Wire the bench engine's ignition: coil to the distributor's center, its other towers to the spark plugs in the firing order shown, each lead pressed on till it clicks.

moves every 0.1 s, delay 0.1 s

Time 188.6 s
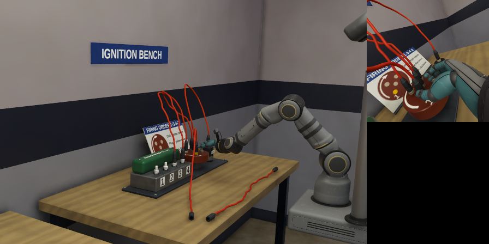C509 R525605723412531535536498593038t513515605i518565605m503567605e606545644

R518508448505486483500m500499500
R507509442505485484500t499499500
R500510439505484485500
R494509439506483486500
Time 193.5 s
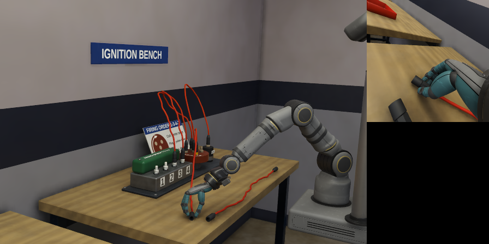C509 R510634587487594470401488506014t513524605i518551606m503551605e604548620

R499495500502500501500
R498485498505499502500t502522492
R497477496510498503500i500487495
R496474495515497504500
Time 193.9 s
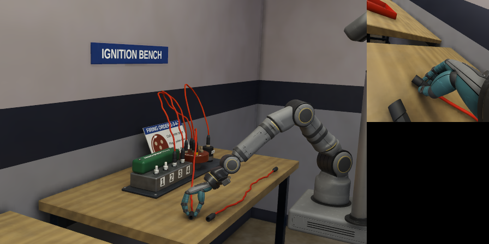C509 R510632586486595472401487506012t513526605i517551606m503551606e605548618

R495476495519496505500
R493476495521495505500
R491476496522495506500
R490475498522495506500
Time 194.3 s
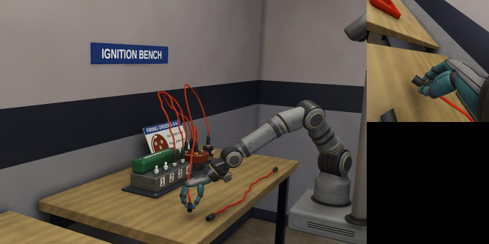C509 R508624585481598491402481498012t513526605i518551606m503551606e611548607

R488476501522495506500
R486476504522495505500
R484477509522494504500
R482478515522494504500
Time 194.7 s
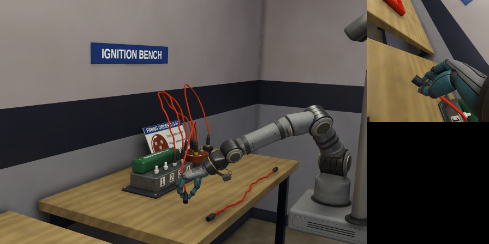C509 R504616585474595515404476486012t513526605i518551606m503551606e614552598

R481480522522493504500
R480481527522493504500
R480483534522492503500
R479484540521491502500
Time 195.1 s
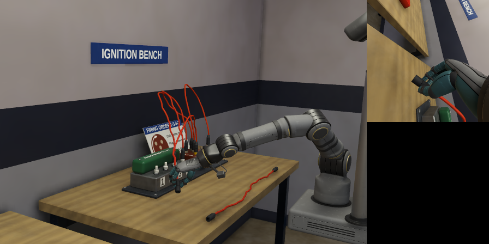C509 R497608592466586538407476472012t513526605i518551606m503551606e612555597

R479485547521491501500
R479486554520491501500
R480487558520491501500
R482489562519491501500
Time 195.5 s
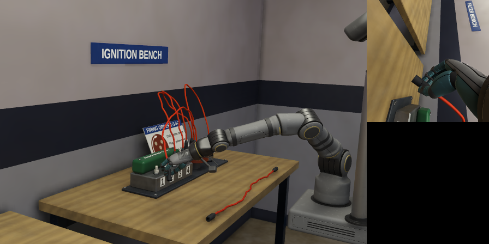C509 R488602608459573554412483456012t513526605i518551606m503551606e607555603

R484491563519491502500
R486492563519491503500
R489494561520492505500
R492497557520493507500
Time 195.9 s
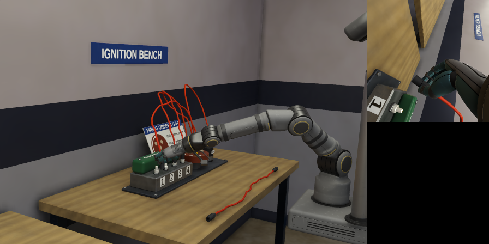C509 R481599629451558565417493444012t513526605i518551606m503551606e602554613

R493503550519494508500
R492509542517495508500
R493511530512496506500
R496507516
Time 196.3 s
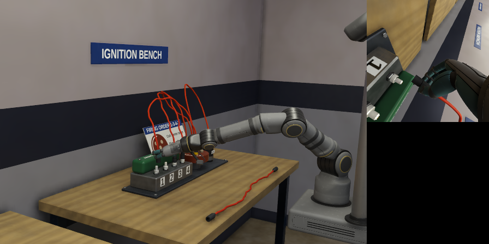C509 R477599648441537572422499437012t513526605i518551606m503551606e598557614

hold
R500500502
hold
hold
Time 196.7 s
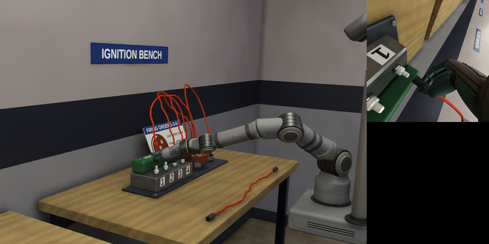C509 R476600651438531572424500435012t513526605i518551606m503551606e596561613

hold
hold
hold
R501500501
R501503502
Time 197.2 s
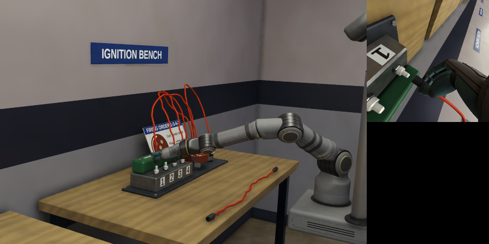C509 R475600651439531572424500435012t513526605i518551606m503551606e596561613

R502505503
R502506503
R501506502
R501508502
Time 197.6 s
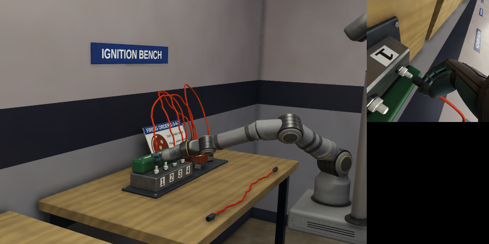C509 R476602652438531572424500435012t513526605i518551606m503551606e595562613

R500508501
R501506501
hold
hold
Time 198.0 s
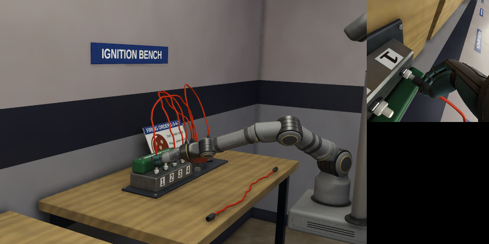C509 R476605652438531572424500435012t513526605i518551606m503551606e595563612

hold
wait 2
R501504502
R502507502t503530486i498481491m501488494
R502512504t504533483i498478489m501487493
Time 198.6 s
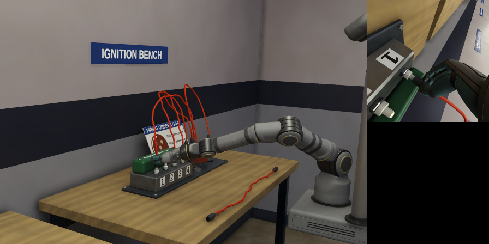C509 R476605652438531572424500435012t513527605i518551606m503551606e595564612

R502515505t504533483i497477489
R502517507
R502519507i497477488m502486493
R502517508i498477489m502487494
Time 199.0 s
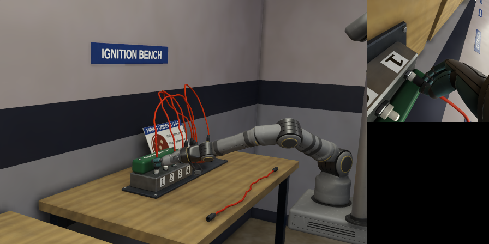C509 R476608652438530572424499435011t511528604i519551606m502551605e594565611

hold
hold
hold
hold
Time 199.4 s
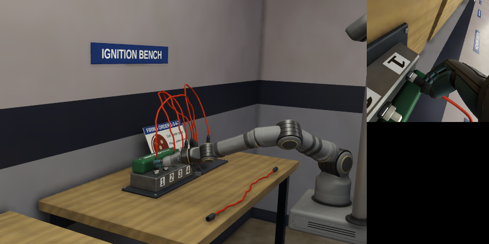C509 R476609652437530572425498434011t509529604i516552606m503552606e594567610

hold
hold
R500504505
R500496503
R500495502
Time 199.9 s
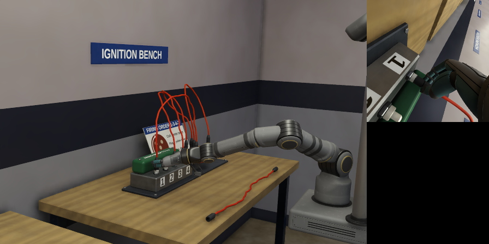C509 R476608652437530572424498434011t510529604i516552606m503552606e594566610

hold
hold
hold
hold
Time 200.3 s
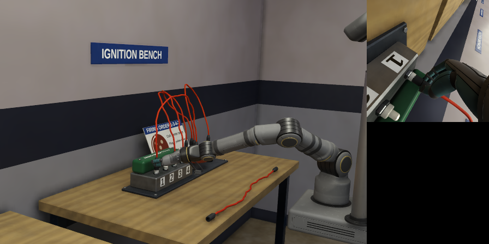C509 R476608652438531572424500435011t513528604i517552606m504552606e594565611

Re499509490
Re498517484
Rt503532483e498523480
Re498525481
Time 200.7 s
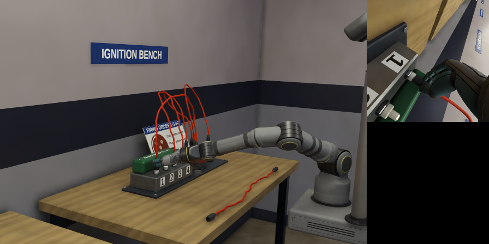C509 R476608652438531572424500435011t513528604i517552606m504552606e594567608

Re498529481
R501498503e498532483
Re497537485
Rt502529486i500479490m500487494e498540487
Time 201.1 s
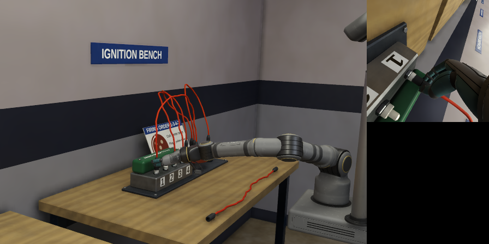C509 R476608652438532572424500435011t513528604i517552606m504552606e594577602

R501499502t500514495i500490497m500494498e497533492
R501500502t500499500i501500500m501500500e500521495
Ri501501500m501501500
Rt500499500i500501500m500502500
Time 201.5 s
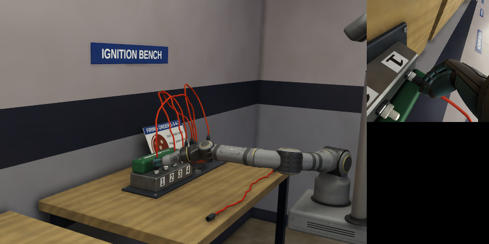C509 R476608652438531572424500435014t513527604i517554606m504553606e593588598

Rt500498500i499501500m500502500
Rt500496500i499503500m500503500
R506498492500501500500t500491500i500509499m500509499
R515496479499501500500t500487500i501514499m500512499
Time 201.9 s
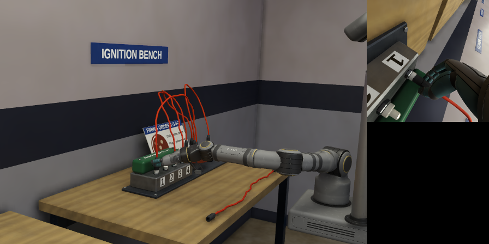C509 R476608652439531572424500435020t513524604i516557606m504557606e593588598

R521497468493504501500i501509499
R523500467487507501500i501504500m499504500
R522504467482510501500
R522507466480511501500
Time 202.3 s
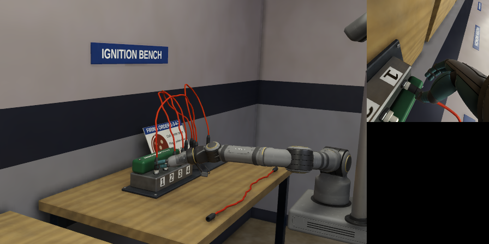C509 R484607642442538572420493440042t513513604i518567605m503567605e600584591

R524510462479511501500i500499500
R526512459479511502500
R528514456479512502500
R529515456480512502500
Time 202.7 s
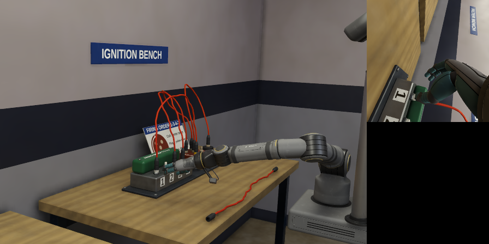C509 R493611629451555568414479455042t513512604i518567605m503567605e609573587

R530514457480512501500
R530512460479511501500
R530507464479511501500
R529503468479511501500
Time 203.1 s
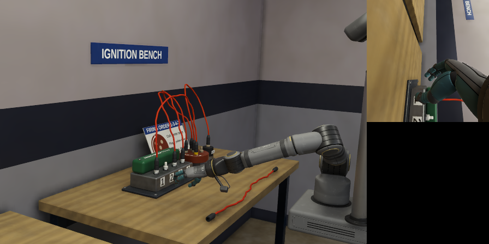C509 R504617613459570558409469474042t513512604i518567605m503567605e619565584

R527499472479511500500e520474508
R525498475479511500500e517475511
R523498478479511500500
R521499480479511500500
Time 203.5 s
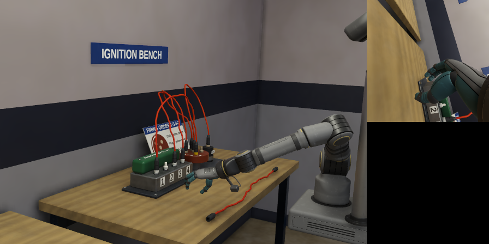C509 R514617603466583543407465495042t513512604i518567605m503567605e627557586

R519499482479511500500
R517501483479511500500
R515502485479511500500e506485513
R514502486479511500500e503484516
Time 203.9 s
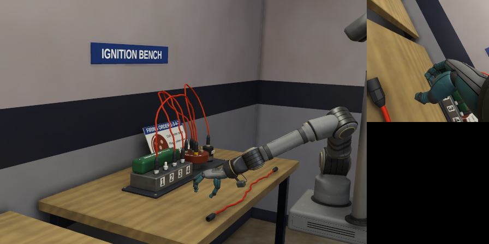C509 R521618596471592525407467516042t513512604i518567605m503567605e631551589

R513503487479510500500e502485516
R512504488479510500500e502487513
R511505489479510500500e502490511
R510506490479510500500
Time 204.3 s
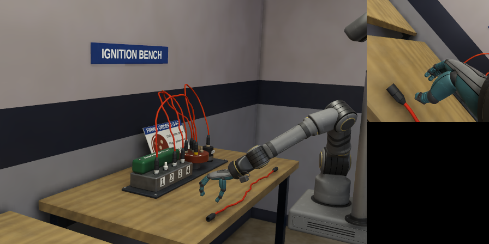C509 R526619590474596504410474536042t513512604i518567605m503567605e632546594

R508510491480510500500
R506513492481509500500
R504512495486507500500
R502506499492504500500
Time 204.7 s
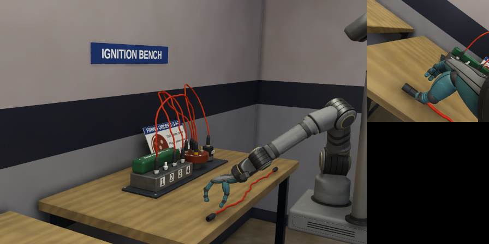C509 R529623586474595484415485551042t513512604i518567605m503567605e632545596

hold
R500500501
hold
Rt500501500i500499500m500499500
R497512500500499500500t500505500i500495500m500495500
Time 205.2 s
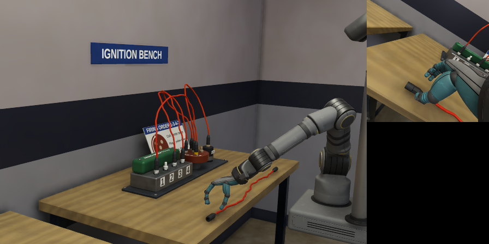C509 R529624586473594480416488554042t513512604i518567605m503567605e632545596

R494528498500497500500
R493533497t500505500i500495500m500495500
R495524499t500504500i500495500m500495500
R498511500t500504500i500495500m500495500
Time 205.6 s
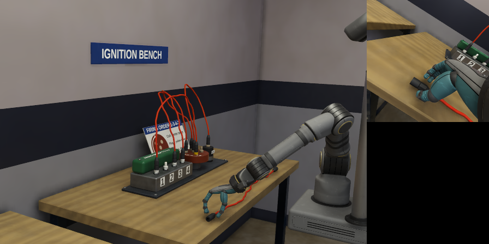C509 R528632584474594480415488551031t513517604i518561605m503561605e629549593

Rt500504500i500495500m500495500
Rt500504500i500495500m500495500
Rt500504500i500495500m500495500
Rt500504500i500495500m500495500
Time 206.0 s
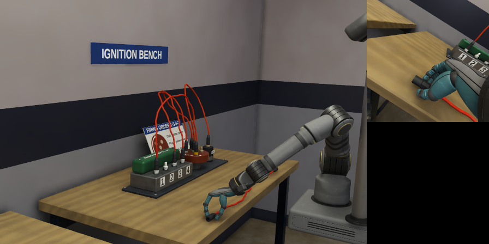C509 R528634584474594479415488551022t513520604i518555605m503555605e628550591

Rt499505500i500495500m500495500
Rt499505500i500494500m500495500
Rt499501500i500499500m500499500
Rt500509498i500495498m501498499
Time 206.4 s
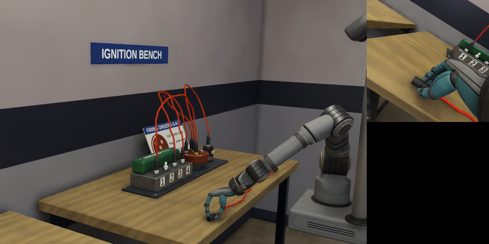C509 R527633584474594479415488551016t513522605i518550606m503550606e628550592

Rt501517495i499490496m501495497
Rt501521493i499487495m500493497
hold
R499492503503500500500t501520493i500486495m500492497
R498479506507500499500
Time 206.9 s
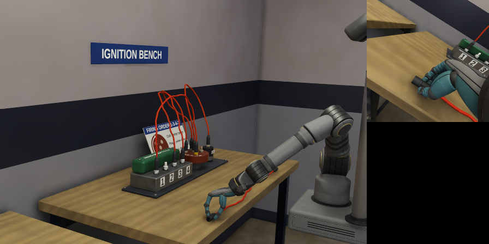C509 R527634584474594479415488551013t514524604i517549605m503550605e628550591

R496468509513499499500t501516495i499489495m501494497
R495463512518499499500t500514496i498490496
R493463514522498498500
R492463516523497498500m500495498
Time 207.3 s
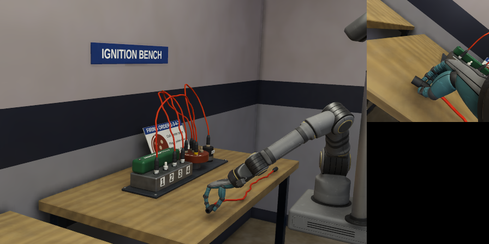C509 R526625587475596492415482549013t514524604i518549605m504549605e630548593

R491463518523495498500t501515496
R491463521522493497500
R491463522521491497500
R490463525521490496500
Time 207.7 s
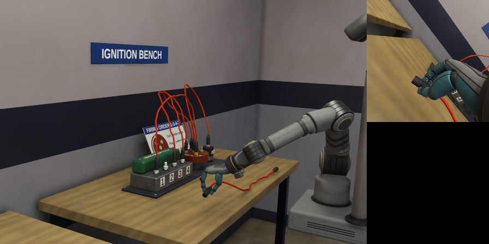C509 R523612593476595518412471537013t514524605i517549605m503550606e630546595

R489463526520489496500
R489463528519487496500
R489464529518486496500
R488465532517485495500
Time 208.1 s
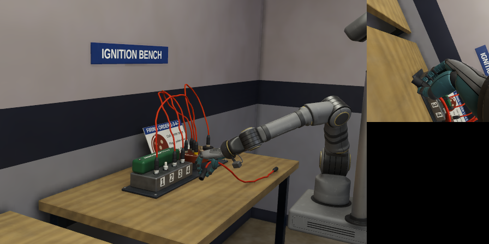C509 R519599603476590537407468517013t514524605i517549605m503550606e629543601

R488467533516484495500
R487469536516483495500
R487473538515483495500
R486478540515483495500
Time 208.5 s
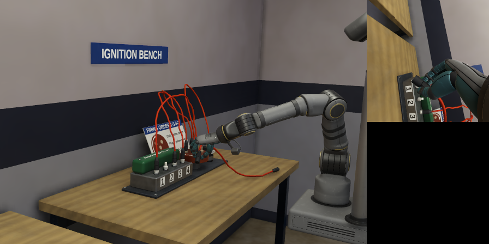C509 R514587614472582550404472493013t514524605i517549605m503550606e628538609

R484487543514482495500
R483496545514482495500
R482507546515482496500
R482516545515482497500
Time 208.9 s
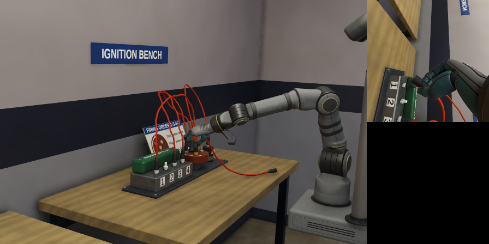C509 R508582628465574557407481468013t514524605i517549605m503549606e625536618

R481522544516482499500
R480525544516482500500t499515495
R479524544517483502500t499516495m500494497
R478523544517485504500
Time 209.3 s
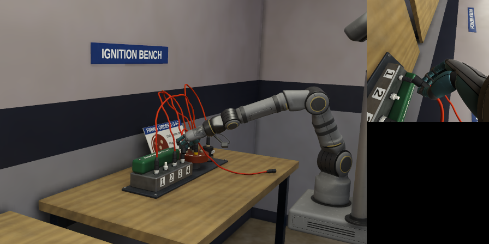C509 R500588643453563562416491446013t514524605i517549605m503549606e619537625

R477521543517486506500t499518494i500488495
R477520541517487508500t499520493i500486495m501493497
R478519538516489510500t499517495i499489496m501494497
R480519533514492510500t499516495
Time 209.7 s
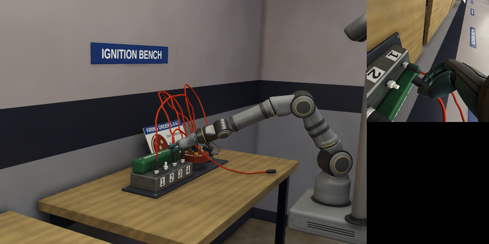C509 R491595658438546563428498431012t514524605i519549605m503549605e609542632

R485514523510495508500t499515495i499490496m500495497
R492508513m500495498
hold
hold
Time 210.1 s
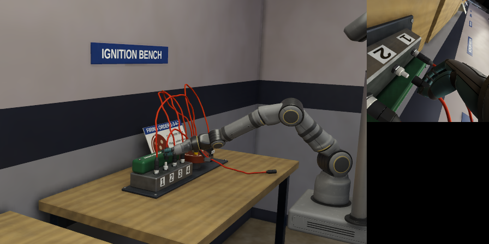C509 R485600667429531563433500426013t514524604i518549605m503549605e601549631

Rt499514496
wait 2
R500501501
R500504501
R500507501
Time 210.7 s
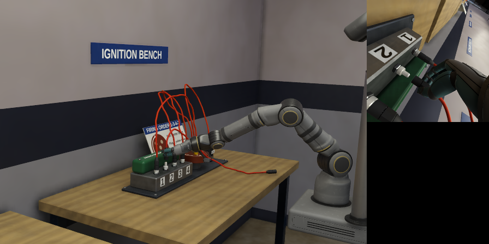C509 R484601667429531563433500426013t514524605i518549605m503549605e600550631

R500507501
R500507501t499515495
R500508501t499516495
R501507501t499515496i499491497
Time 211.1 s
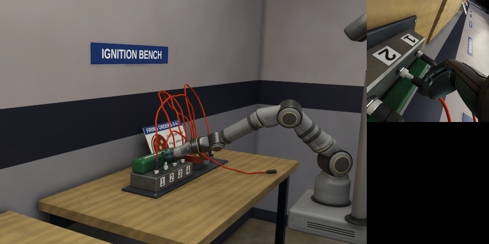C509 R484603667429531564433500426013t514524604i518549605m503549605e599551631

hold
hold
hold
R500504501
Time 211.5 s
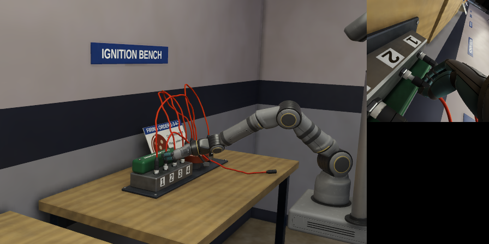C509 R484605667429531563433500426013t513524605i518550606m503549605e599551631

R501507503t501522492i499485494m501492496
R501511504t502530487i499480491m501489495
R502515506t504533484i498478489m501488494
R502519507
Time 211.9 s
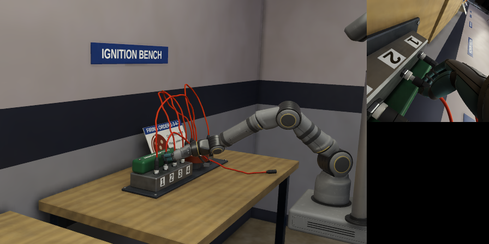C509 R484606667429530563433500425012t512525604i517549605m503549605e598552631

R502519508i500477489
R501518507
R501515507
hold
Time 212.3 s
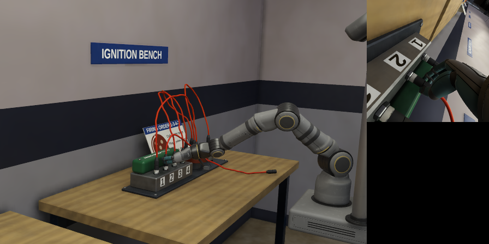C509 R485608667428530563434499425011t511527604i518551606m504550606e597554631

R501513507
hold
R501511507
R501503504
R500496501
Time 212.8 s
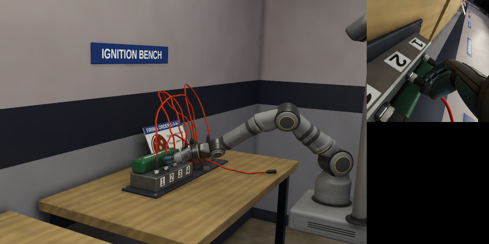C509 R485608667428530563434499425011t511527604i518551606m504550606e596554631

R500494501
hold
hold
hold
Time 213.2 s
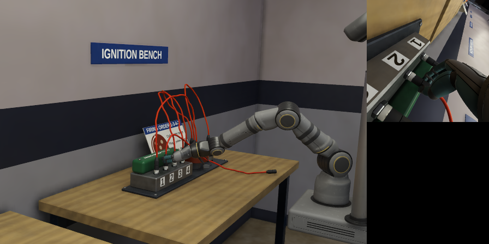C509 R484607667429531563433500425011t514526604i518550606m504550606e598553631

R501499502t501524490i498482492m500491495
R501500502t500509498i499494498m500497499
Rt500499500i501500500m500501500
Rt500499500i501501500m500501500
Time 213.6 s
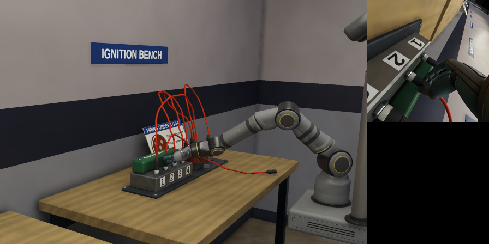C509 R485608667429531563433500425013t514525604i517551606m504551606e598552631

Rt500499500i501501500m500502500
R502499499t500498500i501502500m500502500
R510493491t500495499i501506499m500506499
R520486483498502499500t499490500i500512499m500510499
